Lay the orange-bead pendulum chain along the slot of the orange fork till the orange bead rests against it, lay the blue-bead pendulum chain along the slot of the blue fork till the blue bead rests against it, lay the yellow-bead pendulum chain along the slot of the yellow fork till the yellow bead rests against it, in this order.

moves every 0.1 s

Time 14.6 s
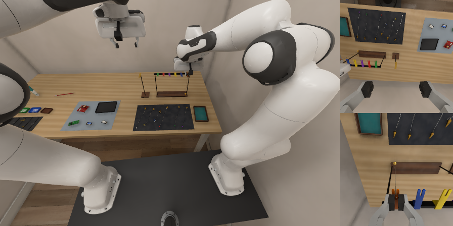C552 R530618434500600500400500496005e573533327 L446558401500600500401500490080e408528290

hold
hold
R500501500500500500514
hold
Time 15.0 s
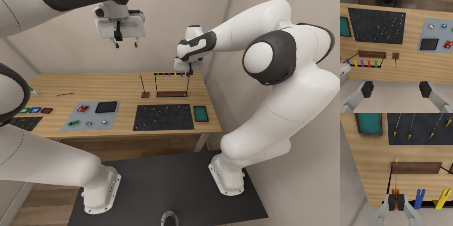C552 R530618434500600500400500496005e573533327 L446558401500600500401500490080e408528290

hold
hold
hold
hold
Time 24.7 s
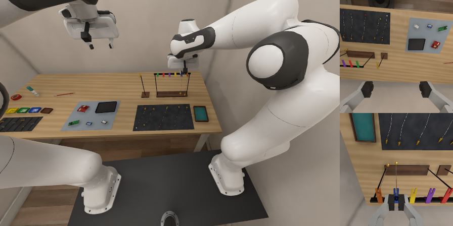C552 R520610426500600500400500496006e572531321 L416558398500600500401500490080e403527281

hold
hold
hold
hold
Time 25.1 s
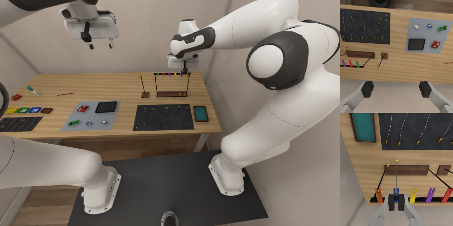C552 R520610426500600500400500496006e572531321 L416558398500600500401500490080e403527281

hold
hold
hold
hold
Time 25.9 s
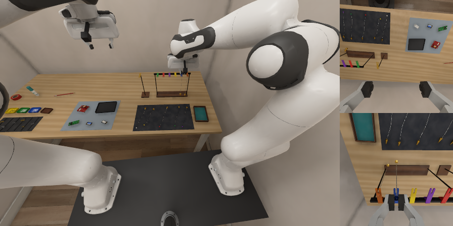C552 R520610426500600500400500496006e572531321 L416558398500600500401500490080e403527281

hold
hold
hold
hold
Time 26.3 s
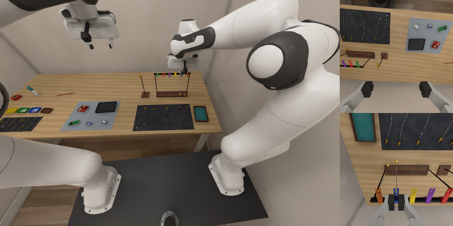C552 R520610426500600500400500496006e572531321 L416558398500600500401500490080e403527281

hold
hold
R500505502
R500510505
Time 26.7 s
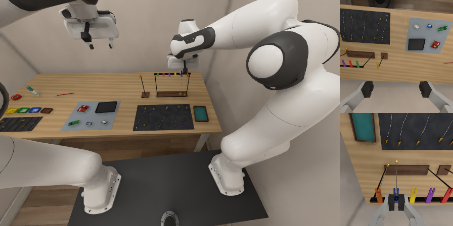C552 R520611427500600500400500496006e572531322 L416558398500600500401500490080e403527281

R501512507
R500509507
R500508507
R500507508
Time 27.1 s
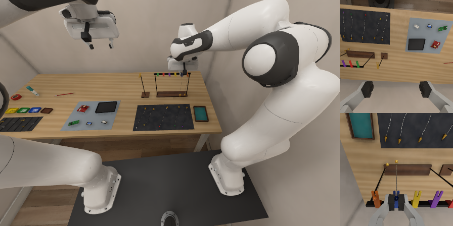C552 R520616430500600500400500496006e571533326 L416558398500600500401500490080e403527281

R500506508
R500505507
R500504506
R500503504
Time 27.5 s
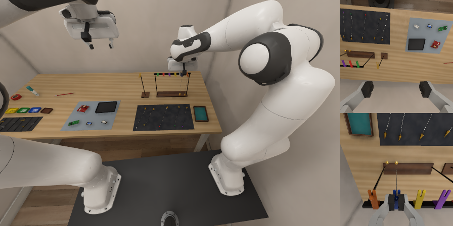C552 R520618433500600500400500496006e571534329 L416558398500600500401500490080e403527281

R500502502
hold
hold
hold
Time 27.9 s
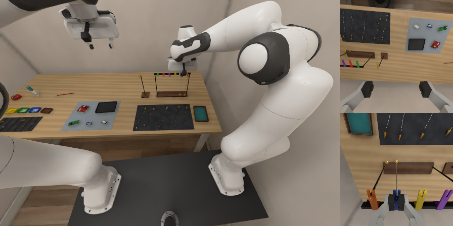C552 R520619434500600500400500496006e571534330 L416558398500600500401500490080e403527281

R500500500500500500513
hold
hold
hold
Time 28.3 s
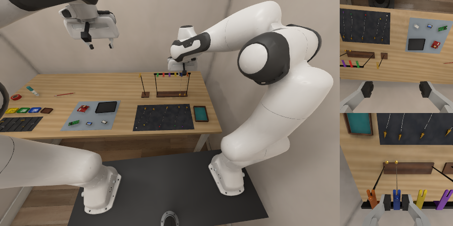C552 R520619434500600500400500496019e571534330 L416558398500600500401500490080e403527281

hold
hold
hold
hold
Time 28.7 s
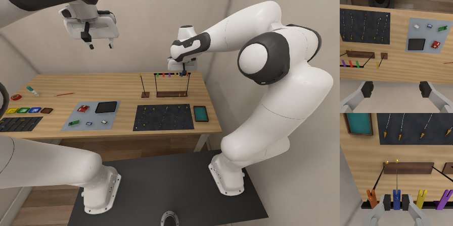C552 R520619434500600500400500496019e571534330 L416558398500600500401500490080e403527281

R500495495
R498491490
R488492484500499500500
R477498479500498500500
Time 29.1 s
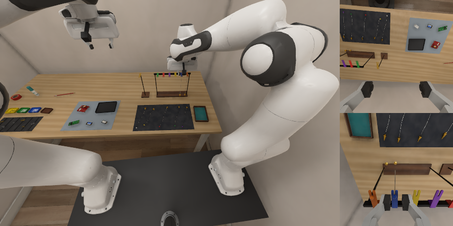C552 R518616429500600500400500496019e571533326 L416558398500600500401500490080e403527281

R467505474500496499500
R462512471500495499500
R462519470500495500500
R465523468500494500500
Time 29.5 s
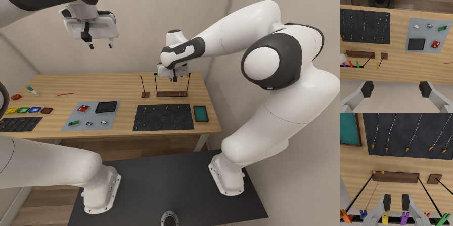C552 R502621417500600500401500489019e568532323 L416558398500600500401500490080e403527281

R466525467500494500500
R466526467500495501500
R469527467500495501500
R470527467500494500500
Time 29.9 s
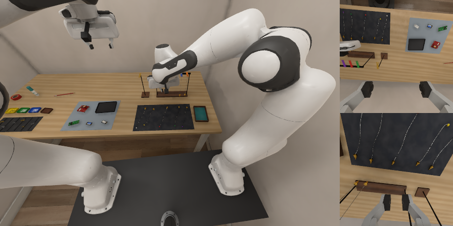C552 R487632402500600500402500481019e564533324 L416558398500600500401500490080e403527281

R469527467500494500500
R469528467499495500500
R470528467500495500500
R470528467500494501500
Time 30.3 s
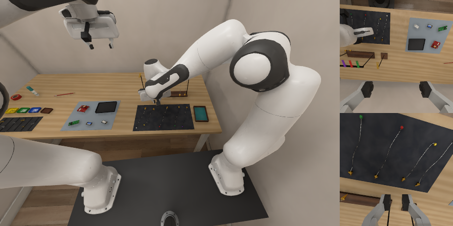C552 R473645387501600500404501473019e558536327 L416558398500600500401500490080e403527281

R470528466500494501500
R471528467500494500500
R471527468500494500500
R473526470500495501500
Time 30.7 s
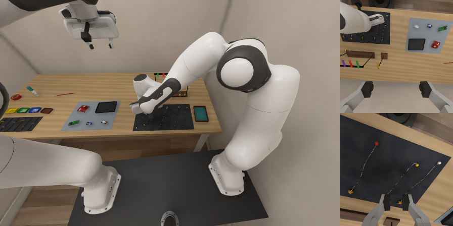C552 R460657372501600500407501464019e549542331 L416558398500600500401500490080e403527281

R477522475500495501500
R482517480500495501500
R488511487500496501500
R493506492500497500500
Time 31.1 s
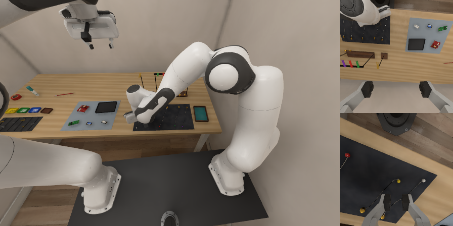C552 R452665363500600500409500458019e543546333 L416558398500600500401500490080e403527281

R497503497
hold
R500500500
hold
R500501500
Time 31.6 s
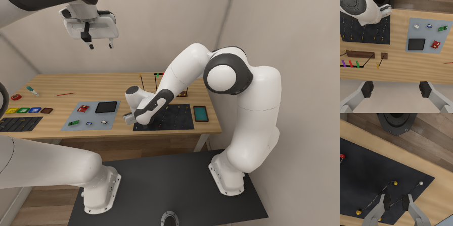C552 R451666362500600500410500456019e542547333 L416558398500600500401500490080e403527281

R501507500
R501513500
R501517500
R500517501
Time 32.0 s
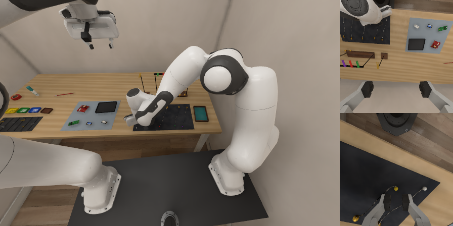C552 R451671362500600500410500456019e540549335 L416558398500600500401500490080e403527281

R500514501
R500509500
hold
hold
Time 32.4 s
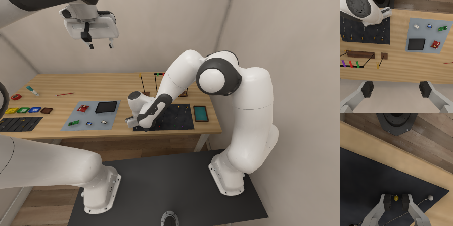C552 R451675362500600500410500457019e539551336 L416558398500600500401500490080e403527281

hold
R500500500500499500481
hold
hold
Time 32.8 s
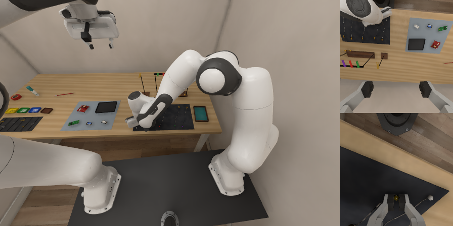C552 R451675362500600500410500456006e539551336 L416558398500600500401500490080e403527281

hold
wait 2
R500494502
R501487504500501500500
R502480509500503501500e511492499
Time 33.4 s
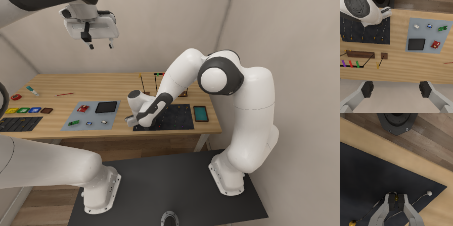C552 R451672363500600500410500456005e540550336 L416558398500600500401500490080e403527281

R503476514500504500500
R504471519500506500500
R504468522500508500500
R507465526500509500500
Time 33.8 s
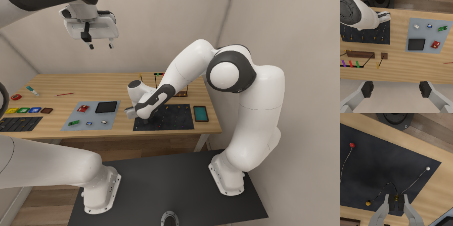C552 R453660371500600501406500465005e546545334 L416558398500600500401500490080e403527281

R509463529499509500500
R510461530500509499500
R510460532500509499500
R512461533500509500500
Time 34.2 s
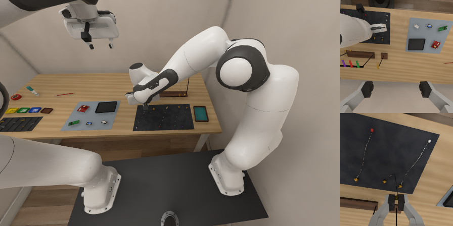C552 R457643385500600500402500478005e551541331 L416558398500600500401500490080e403527281

R515463533500509500500
R516465532500509500500
R517467531500508500500
R520471531500507500500
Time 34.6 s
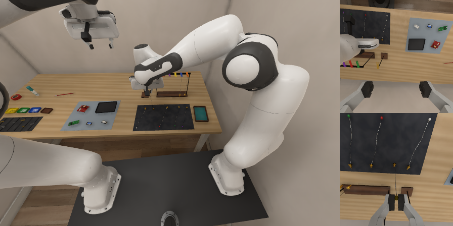C552 R465627399500600500400500492005e556538330 L416558398500600500401500490080e403527281

R522475529500505500500
R525479527
R529481525
R535484525
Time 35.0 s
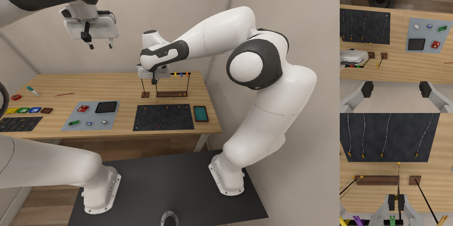C552 R476617411499600500400499496005e560537330 L416558398500600500401500490080e403527281

R540487523
R543490520499501499500
R543492518
R538495515
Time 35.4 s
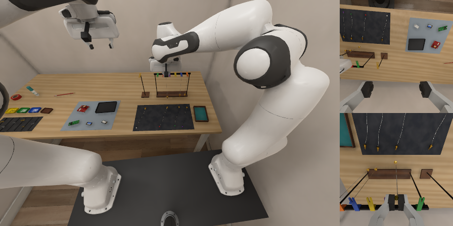C552 R495612421500600500400500497005e565534327 L416558398500600500401500490080e403527281

R533496511
R525497508
R519498507
R513499506
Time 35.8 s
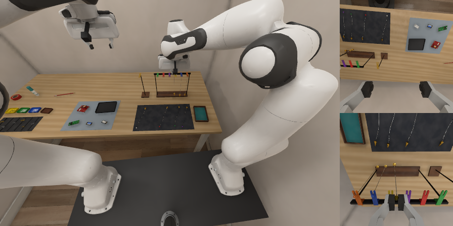C552 R506611425500600500400500497005e568533325 L416558398500600500401500490080e403527281

R509500504
R505500502
hold
hold
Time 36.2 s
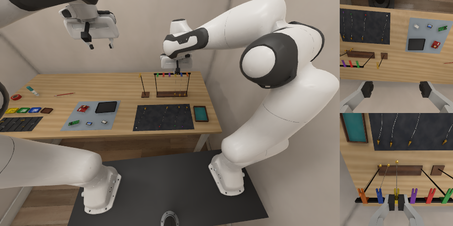C552 R509610426500600500400500497005e569533325 L416558398500600500401500490080e403527281

hold
hold
R500505503
R500510505
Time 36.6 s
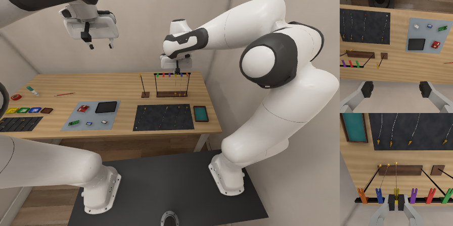C552 R509611426500600500400500497005e569533326 L416558398500600500401500490080e403527281

R500512507
R500509507
R500508508501500501500
R500507508
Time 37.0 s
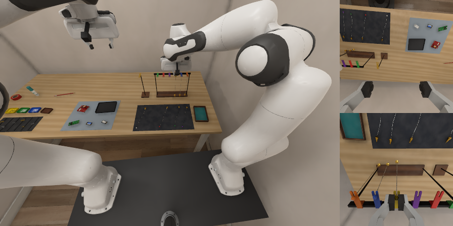C552 R509616430500600500400500497005e568535329 L416558398500600500401500490080e403527281

R500505508
R499505507
R499505506
R499503504
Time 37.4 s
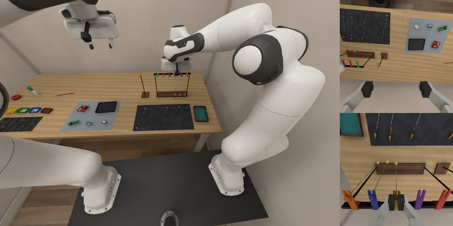C552 R509618433500600500400500497005e568536332 L416558398500600500401500490080e403527281

R500501502
hold
hold
hold
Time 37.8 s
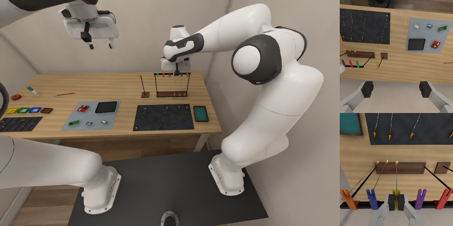C552 R509618433500600500400500497005e567536333 L416558398500600500401500490080e403527281

R500500500500500500514
hold
hold
hold
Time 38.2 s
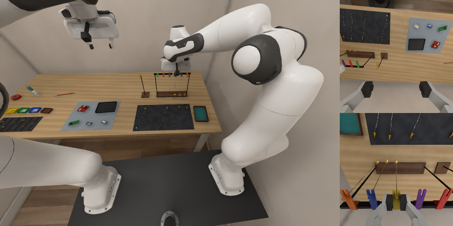C552 R509618433500600500400500497019e567536333 L416558398500600500401500490080e403527281

hold
hold
hold
hold
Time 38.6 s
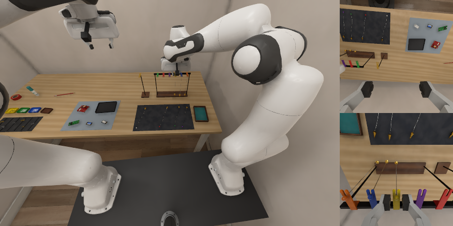C552 R509618433500600500400500497019e567536333 L416558398500600500401500490080e403527281

hold
R500496496
R500491490
R500484483
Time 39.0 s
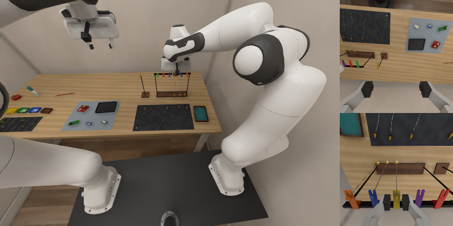C552 R509617431500600500400500497019e568535331 L416558398500600500401500490080e403527281

R501481477500500500540
R501477470500500499540
R501475466500500499540
R500477470499500500540
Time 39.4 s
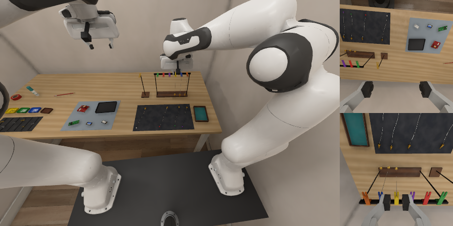C552 R509607419500600501400500497024e570530318 L416558398500600500401500490080e403527281

R501483476499500500540
R501489484499500500535
R500492490
R500497496
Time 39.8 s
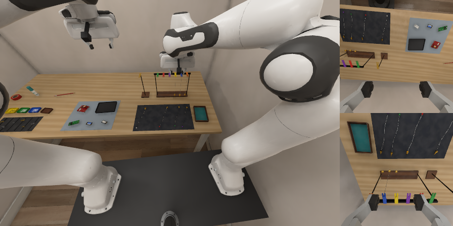C552 R509601411500600500400500497059e572528310 L416558398500600500401500490080e403527281

hold
hold
hold
hold
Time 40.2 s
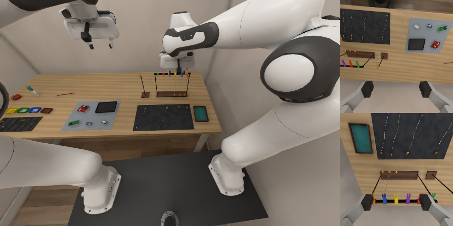C552 R509601410500600500400500497080e572528310 L416558398500600500401500490080e403527281

hold
hold
hold
hold
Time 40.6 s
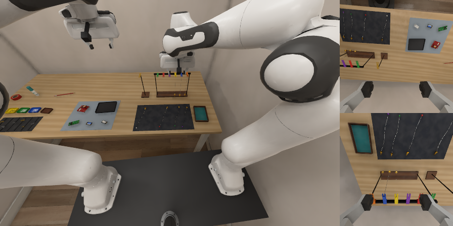C552 R509601410500600500400500497080e572528310 L416558398500600500401500490080e403527281

hold
hold
hold
hold
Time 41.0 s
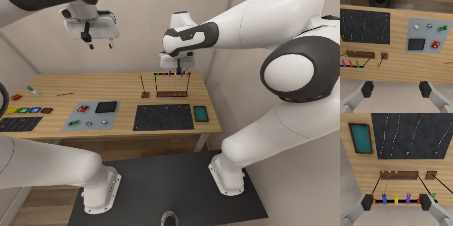C552 R509601410500600500400500497080e572528310 L416558398500600500401500490080e403527281

done
